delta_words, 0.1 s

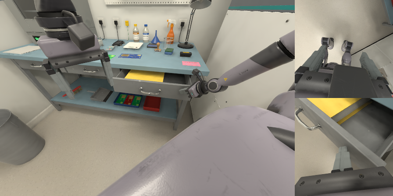R 216 388 487, -43 66 62, 74 -14 66, 0. L -154 162 226, 0 100 0, 83 0 56, 94. Camera 1194, 0 67 74, 100 0 0

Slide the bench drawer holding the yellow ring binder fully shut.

R right 12 down 1 away 36 tipaway 1 cw 10 tipleft 3 L right 0 tipaway 0
